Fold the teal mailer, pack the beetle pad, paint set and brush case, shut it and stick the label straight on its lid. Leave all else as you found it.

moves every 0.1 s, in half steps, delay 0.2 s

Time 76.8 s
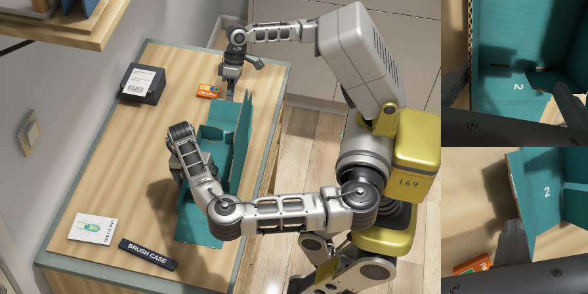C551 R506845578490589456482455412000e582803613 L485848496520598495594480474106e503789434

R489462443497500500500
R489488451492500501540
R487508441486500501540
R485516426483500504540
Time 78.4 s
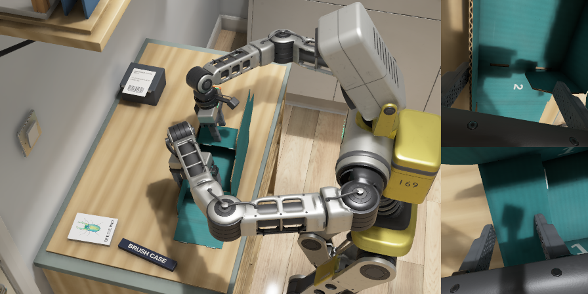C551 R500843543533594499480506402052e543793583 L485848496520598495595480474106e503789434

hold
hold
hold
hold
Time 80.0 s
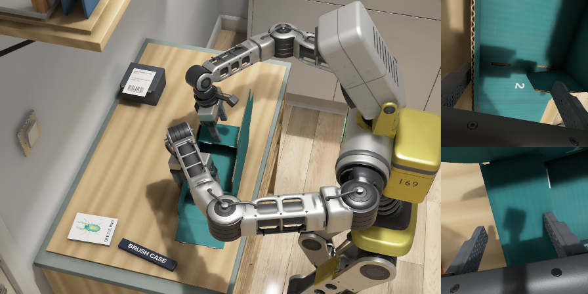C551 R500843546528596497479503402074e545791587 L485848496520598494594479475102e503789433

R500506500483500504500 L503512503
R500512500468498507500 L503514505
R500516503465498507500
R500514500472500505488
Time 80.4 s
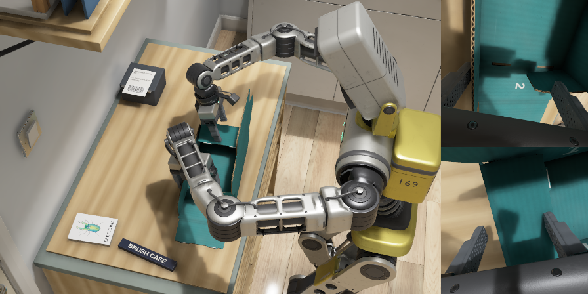C551 R500844546525596485480490402074e548793591 L485848496520598494594479475101e503789434

R502510494
R506506490498500499489
R510508488508500497500
R511508491515500497500
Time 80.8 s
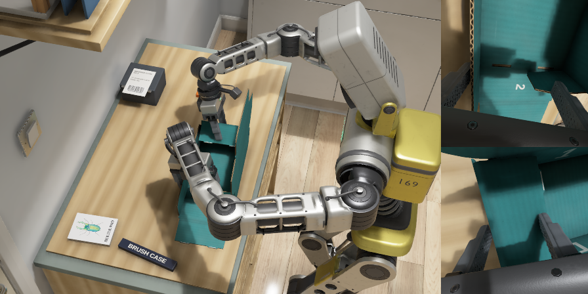C551 R501846545523594473480478405053e551796594 L485848496521598494594479474101e503789434

R511510491525500495500
R512516492533498492500
R517522496527498475500
R521526500514500462500e468506448
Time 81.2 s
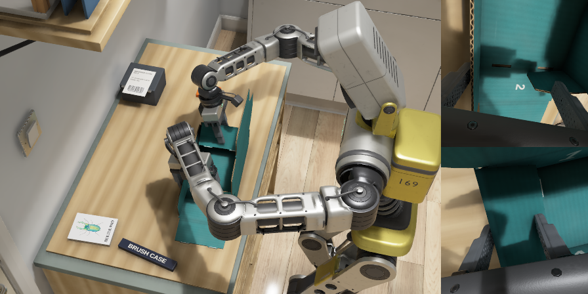C551 R503848543527596490480495402052e548795590 L485848496521598494594478474102e503789434

R522524506513502458500e469496447
R521518513514502459490e472490447
R517512517512502468500e480492459
R514510517508502478481e488492474
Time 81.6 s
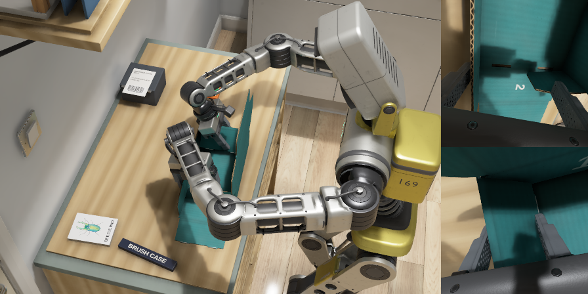C551 R507853544553585498480511403045e541794579 L485848496521598494594478474101e503789434

R510506516505502488500e495496490
R507506514502500494490
R505508512497498497490
R503508508492498501490
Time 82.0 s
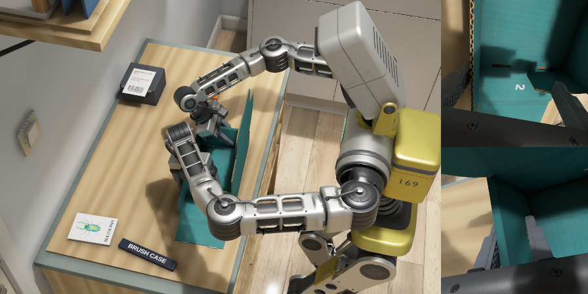C551 R509853546561579498479513403025e539793576 L485848496521598494594478474101e503789434

R505510507485498503490
R503510505480498504491
R505508504487498502493
R503508503
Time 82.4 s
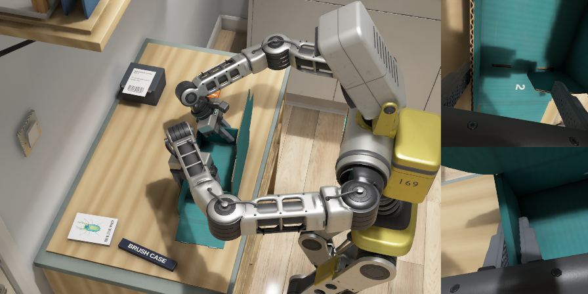C551 R509853547559580488480500402009e542794581 L485848496521598494594478474101e503789434

hold
R503508503500500500497
R503508503500500500505
R502514501
R500520503
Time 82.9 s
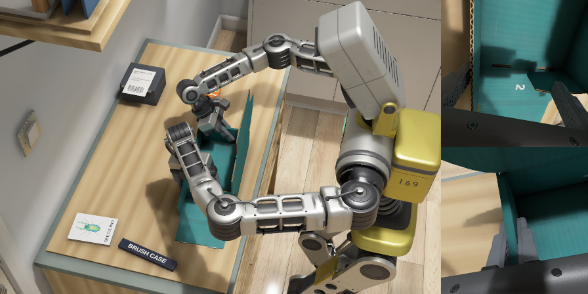C551 R509853547559580488480499402009e542795581 L485848496521598494594478474101e503789434

R497518500
R498516499
hold
R500510500500500497497
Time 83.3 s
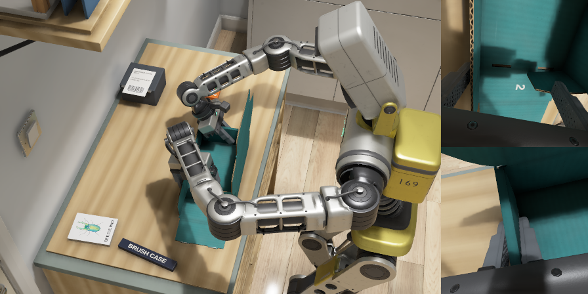C551 R509856547559580488481499402014e542796580 L485848496521598494594478474101e503789434

hold
R500510500500500497497
hold
R502510501498500496497
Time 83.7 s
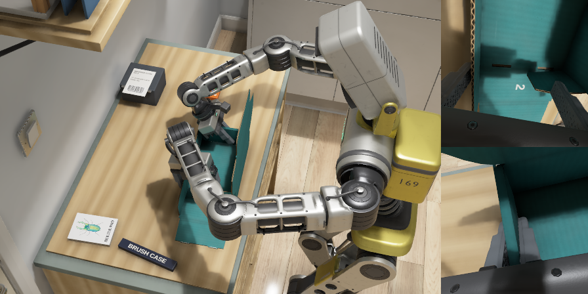C551 R509856547558581488480499402010e542796580 L485848496521598494594479474101e503789434

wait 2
R502514501
R502518501498500496505
R502522501
R502524501
R502526501
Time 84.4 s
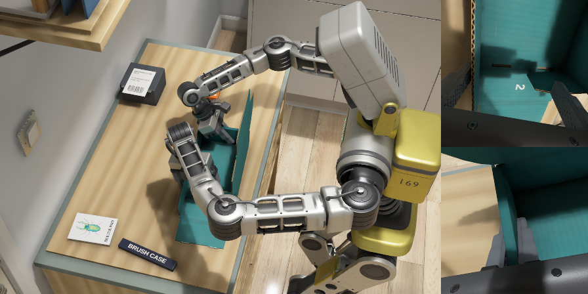C551 R509857547558581488480499402009e542796580 L485848496520598494594479474101e503789434

hold
hold
hold
hold
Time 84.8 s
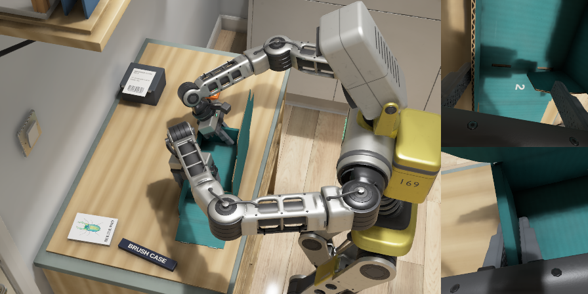C551 R509857547556582488480499402014e542796581 L485848496520598494594479474101e503789434

hold
R505512504 L499500502502500501509
R505506504 L493482502
R504498501 L486458504
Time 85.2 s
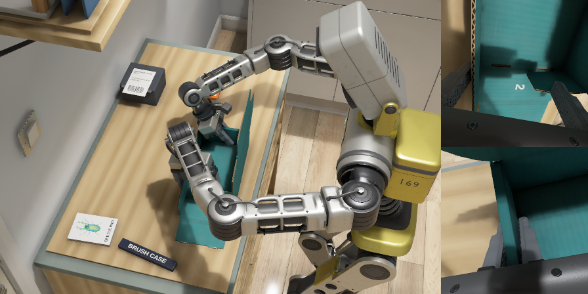C551 R509857547556582488480499402014e542796581 L485848496521598494594479474101e503789434

R504492501e494492492 L472438502
R503492503 L450456488501498508500
R502496501 L426482473503494518460
L406498461504492522460
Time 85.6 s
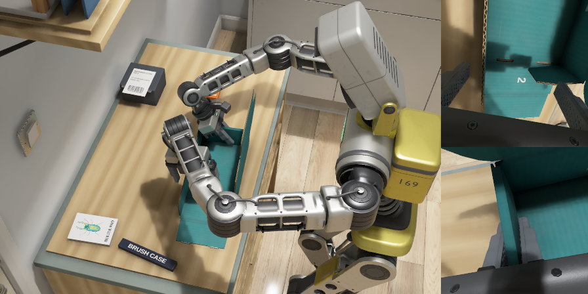C551 R509856547558580488480499402014e542795581 L481839497520598495595480474110e503784435

R500500497501500498493 L399504458504492522474
L414528465504494520500
L434556475503494515500e503518497
L462578486502496510500
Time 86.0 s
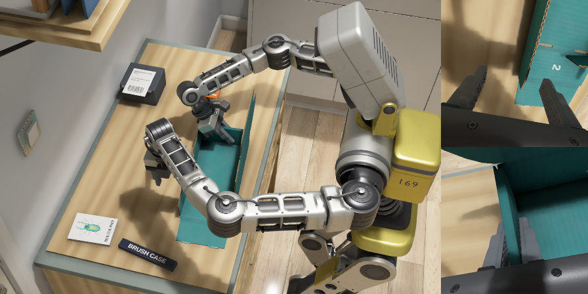C551 R509856547559579488480500402009e542795580 L460840488503600499598497480064e503785432

R500500500498500499497 L491580495
R500500500498500499504 L531554498
L559520496
L567502505
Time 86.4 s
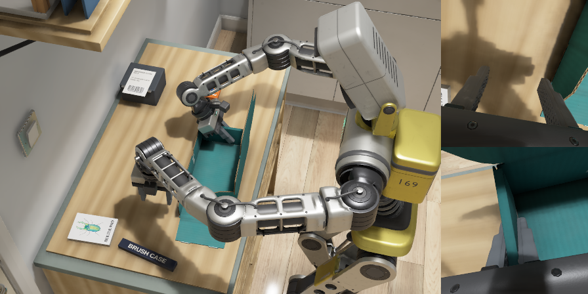C551 R509856547560579488480499402009e542795580 L457854486499600500598501481064e503791431

L562500520
L554502541e498494509
L544502556
L526500565
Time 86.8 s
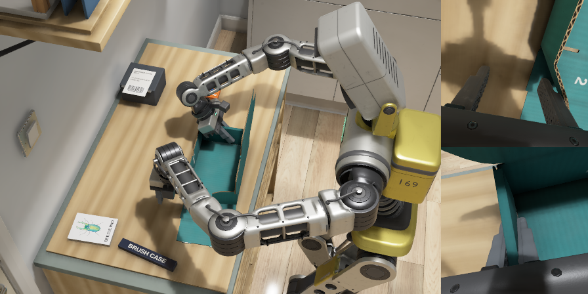C551 R509856547560579488481500402009e541795580 L471855490499600501598501481064e504791426

L510500562498500499467
L507500551
L505500536500500500460
L504500517502500501474
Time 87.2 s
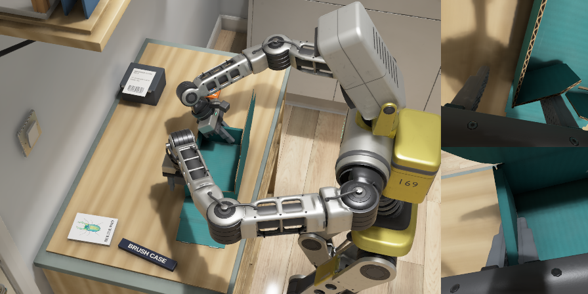C551 R509856547560579488480499402009e542795580 L474855501499600500598501481050e503791437

R500502500500498500500
hold
R501500498 L500498500500500500535
L504492501
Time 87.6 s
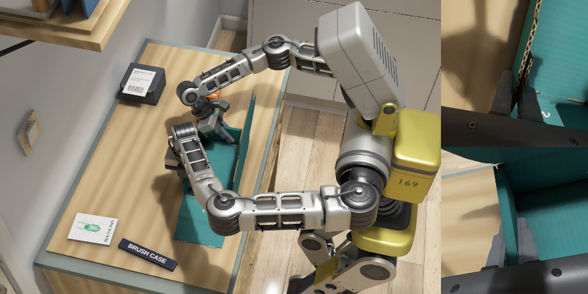C551 R509856548560579487480499402009e542795580 L475855504499600500598501481009e503791438

L508476499502498501537
L511440494
L512410486502506501500
L513430466503536503500e502464454
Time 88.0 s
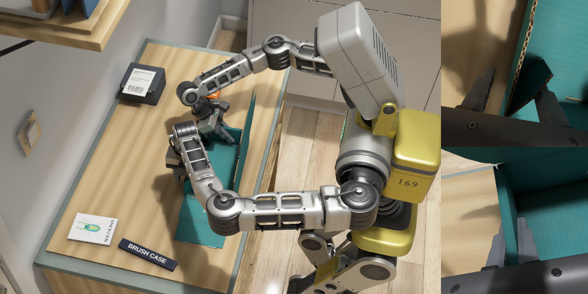C551 R509856547560579487480499402009e542795580 L477851504499600500598501481050e503788436

L512470447506566505500e509482428
L511494435509580505500e515496415
L512494434508584507460
L512492437509584508460
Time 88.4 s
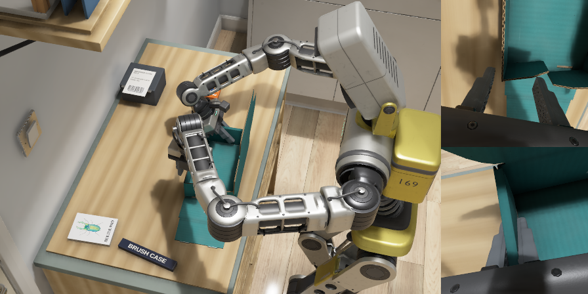C551 R509856547560579488480499402009e542795580 L479839496497600505587505451050e504784423

L512494437509584508460
L512494437510584506482
L514494435510584506500
R500500500496500502500 L512500428513582506500e547502424
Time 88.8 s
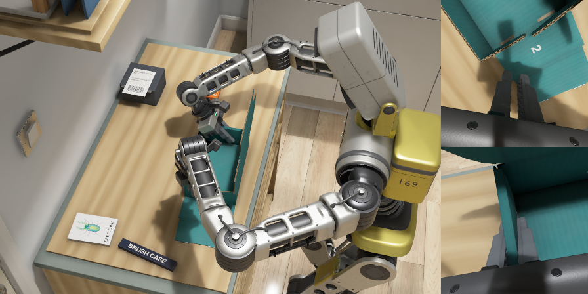C551 R509856547560579488481499402009e542795580 L481837482497599514542514410000e510785405

R499500502493500502500 L508510420519574506500
R499500502493500502500 L500528415529550504500
R500500503493500502500 L492548414537524500500
R502500501493500502500 L489568424537508497500
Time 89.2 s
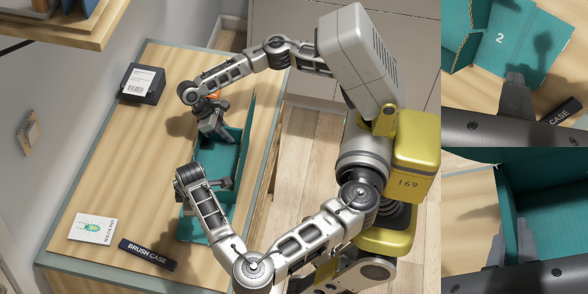C551 R509856548559579485481496402009e542796581 L483838466504596526488527404000e522787389

R500500500494500500500 L489580443530502496500
L492576472518502497500
R500500500 L498562493
L502536504500500500500
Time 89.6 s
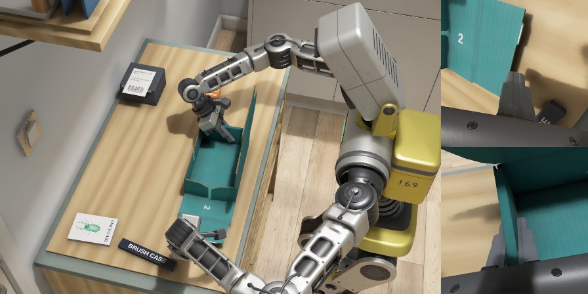C551 R509856548559579482481492402009e543796582 L481853452508587548483549414000e531793381

hold
hold
hold
L503500518
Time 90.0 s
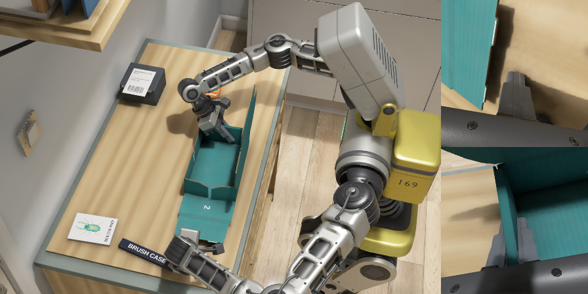C551 R509856548558579482481492402009e543796582 L481859452509586549483550415000e531795381

L505500534500502500500e483498514
L505498536
L505492531
R498500499503500500500 L505472525496500502500
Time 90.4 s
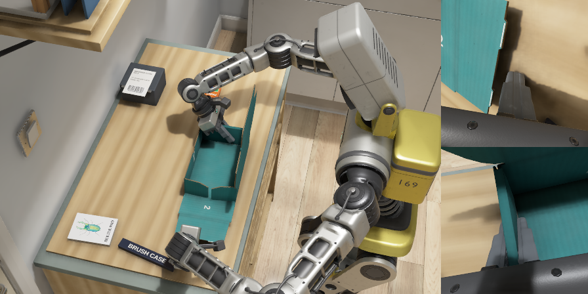C551 R509856548558579482481492402009e543796582 L482859457509587549482550415000e529794383

R500500497506500500500 L505448528493500502500
R500500494506500500500 L509430539492502501500
R498500493506500500500 L511422549492502501500
L513426559
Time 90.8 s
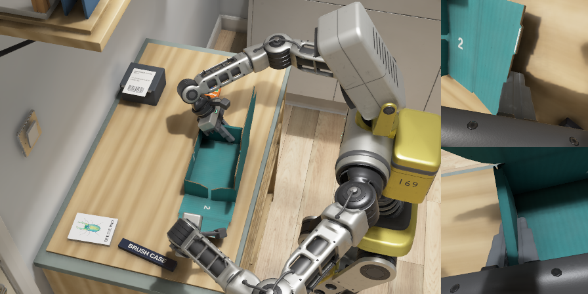C551 R509856548559579486480497402009e542796581 L483852462508588546482547413000e526792385

L513438561500500500540
L510466546504500498540
L506494529507500498540
L507508535510500498528e490502512
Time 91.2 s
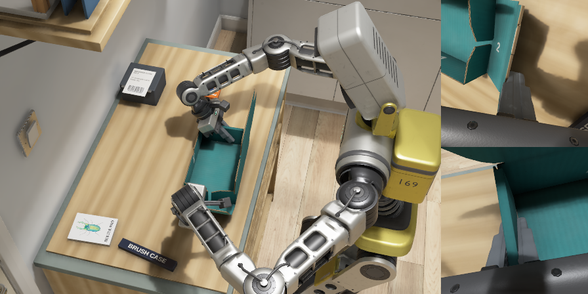C551 R509856548560579487480499402009e542796580 L485837473508590544482544412021e521789390

L508510552515502497500
L510512559521502497500
L510518553525500495500
L509524548525500495500
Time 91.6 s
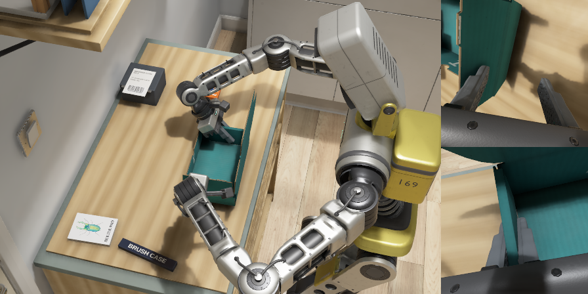C551 R509856548560579487480499402009e542796580 L487839482510585552482553417064e519792393

L509524542521500497500
L507520541508500499500
L507512541494500500494
L508508536479502500500
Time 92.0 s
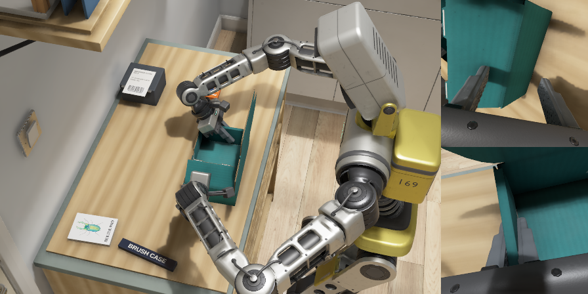C551 R509856548560579487480499402009e542796580 L489843492512575565484566427064e518797395

L510510525464504498494e457472558
L512512513447508494500
L515516505430510489500
L517522502419510483500
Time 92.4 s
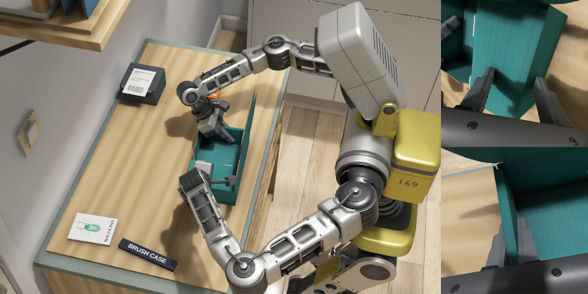C551 R509856548560579487480499402009e542795580 L491845498514585550483552416052e510792407

L518526500419508478500
L521526497438504470500
L522526493462500464500
L522526484473498464500e501522554
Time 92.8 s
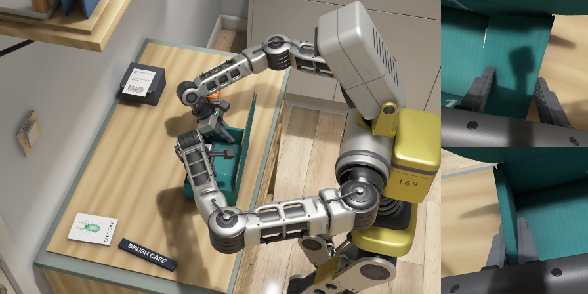C551 R509856548560579488481499402009e542795580 L494849499527596497480503402053e503788435

L518524479475498465490e503524548
L512516476477498472500e504520538
L509512481484498481490
L504508483491498489484
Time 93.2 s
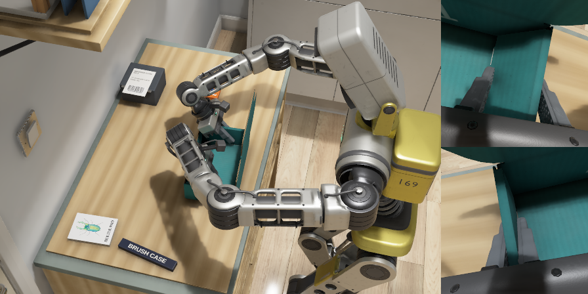C551 R509856547560579488481499402009e542796580 L498853495550584479481487403043e503793445

L503506487497500495478
L502508489505502497500
L502510494510502498490
L504510498515502497492
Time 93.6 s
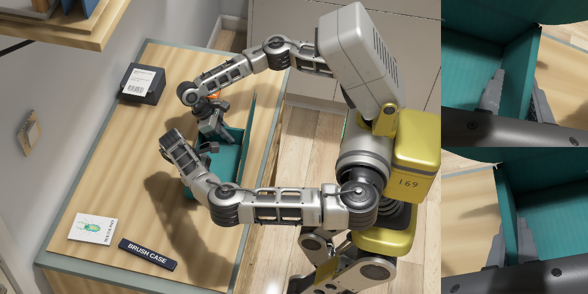C551 R509856548560579488481499402009e542796580 L498853492556580478482486403019e503794444

L504510498520504496492
L503508500
L503506497501502498497
hold
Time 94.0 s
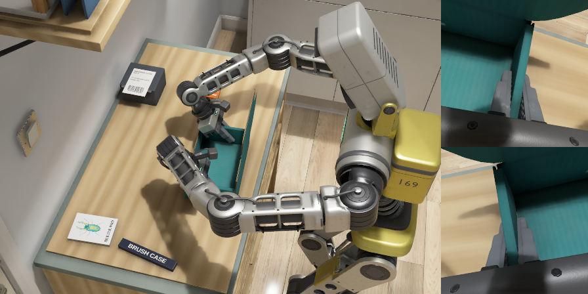C551 R509856548560579488481499402009e542796580 L498854492558581489481500402010e503795439

hold
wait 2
L507514498498500499505
L510520498
L510526498
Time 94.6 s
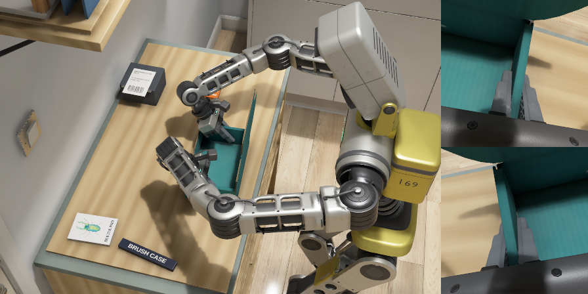C551 R509856548559579488481499402009e542796580 L498854492558581489481500402013e503795439

L503514500
L501512498
L501510498500500500497
hold
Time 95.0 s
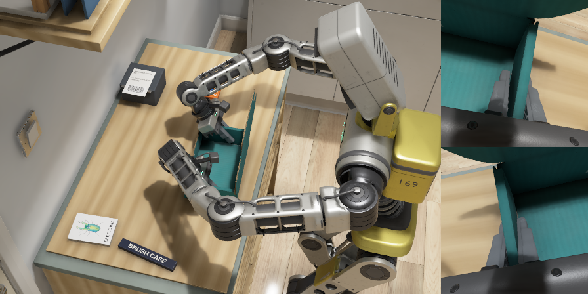C551 R509856547560579488481499402009e542796580 L499857492558581489481500402014e504797439

L503508500500498497497
hold
L504508501500498494497
hold
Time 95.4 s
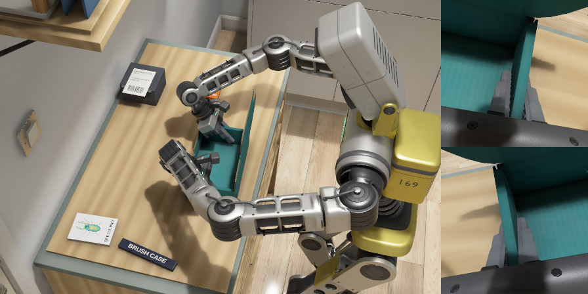C551 R509856547560579488481499402009e542796580 L499857492557582489481500402011e504797438

L503510503
L503512503
L503516503501500496505
L503520503
L503524503
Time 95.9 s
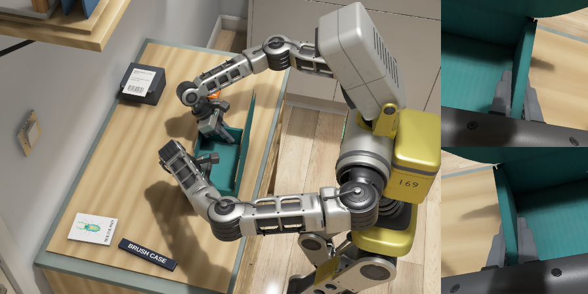C551 R509856547560579488481500402009e542796580 L499857492557581488481500402009e504797438

hold
hold
L506520500497500492500
hold
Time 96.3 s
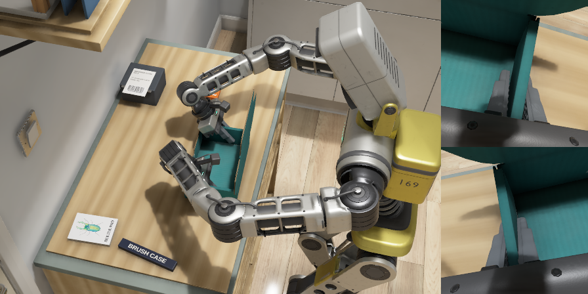C551 R509856547559579488480499402009e542796580 L499857492555583490481501402015e504797437

hold
hold
L504504498495502490516e500500516
L501490498
L501480498
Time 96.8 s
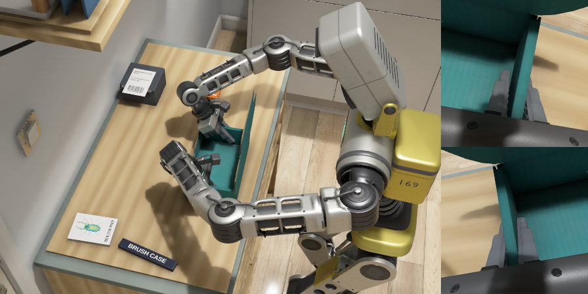C551 R509856547559579488480499402009e542796580 L499857492555583490481501402015e504796437

L500468500498502493526
R500500500500500500500 L500448500
L498432496499498502500
L494418474497486513500e498444451
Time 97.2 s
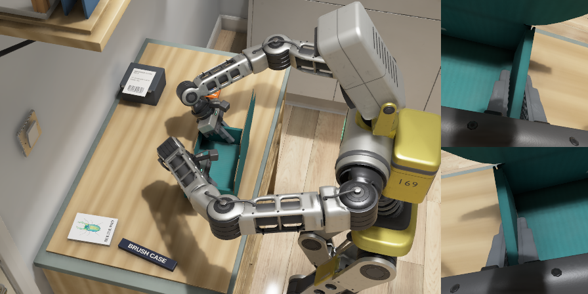C551 R509856548559579487480499402009e542795580 L499851492558580488480500402029e503794438

L485414447493472526500
L476434418490456542500
R501500498500502500500 L465460403488442550540
R511498494500512500500 L452482411491428547540
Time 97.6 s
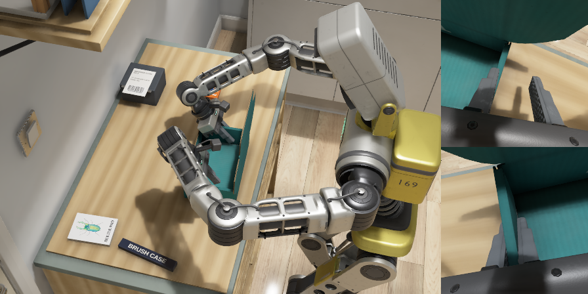C551 R509856548560579488481499402009e542796580 L495834482543590495500494400041e505782421

R522496490500524500500 L438494434500420537535
R534494482497538500500e534498556 L425506464510418525500e534498442
R542494470497552500500e546498569 L415514488518416513500e519506466
R548496457498566499500e556504572 L411518502525414508500e510514482
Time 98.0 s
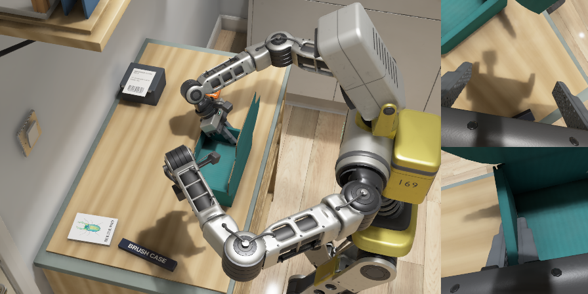C551 R513855545556580478464500407009e546796587 L482832468514598511555501417105e513779401

R549500447498574499500e563508571 L408520505526414507500e509520487
R541498437498578499500e563506562 L407518507528414508500e504518490
R532498430497578500500e556506548 L407520507529416506500e504518495
R517498425499578502500e542500534 L404520504529416506500e500516500
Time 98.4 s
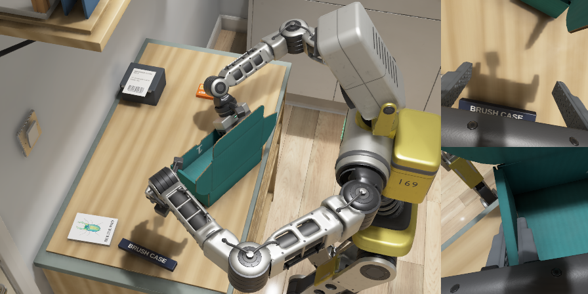C551 R523855534538580453422500437009e559796602 L463836469495594533593516468105e515782398

R507500424500576500500e524498518 L405518503529416506500
R496500428500574500500e508494507 L411518502526420507500
R488500431499570502500e491490495 L415516500526424507500
R477498435499566502500 L419516499523426507500
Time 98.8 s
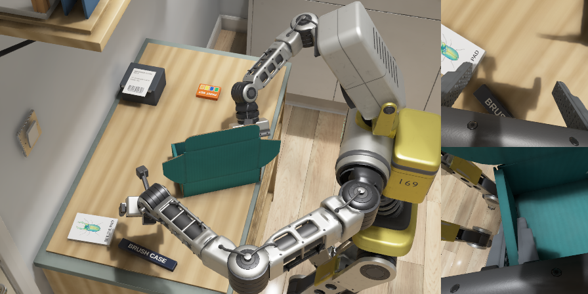C551 R525855518507580440401500489009e565796606 L443840470468586541593520531105e514785399

R471498438498564499500e471518472 L423516497523430507500
R463500442498564499500e475554465 L422514499523430507500
R451500444499570502500e469572447 L418518497524422505500
R436498445499576502500 L419518496526422507500
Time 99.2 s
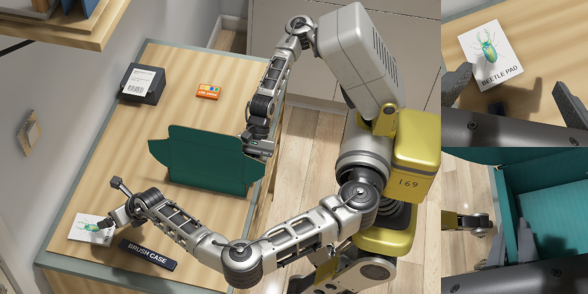C551 R519855505479580444407500536009e559800601 L426843469445577531562514577105e510788406

R424498450499580502500 L433514495522436506500
R418498461502580501500 L453510496515454505500
R414500471502580501500 L477504499506476502500
R408500481502578501500 L494502500
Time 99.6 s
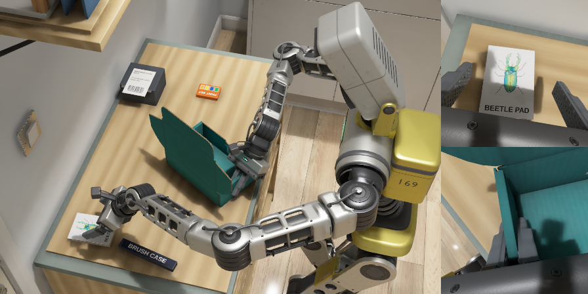C551 R503854494451580464441500581009e549812584 L412846468431571514520501598105e506792419

R406500493502578501500e464508398 L500500500500500500500
R408500502500576500500e470498403
R419498512502566501500e478492415
R434500515502554501500e486492430
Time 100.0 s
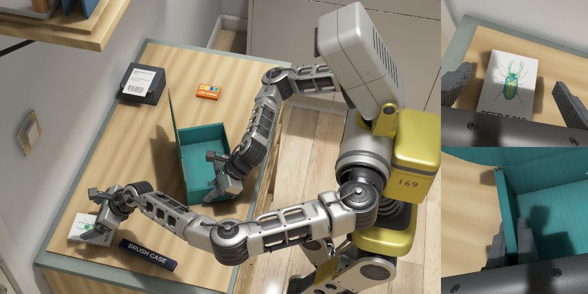C551 R482854493440580500501501600009e541815562 L411846468431571512517500599105e505792420

R453502515502540501500e491492450
R471504512500526500500
R486504507
R496504505
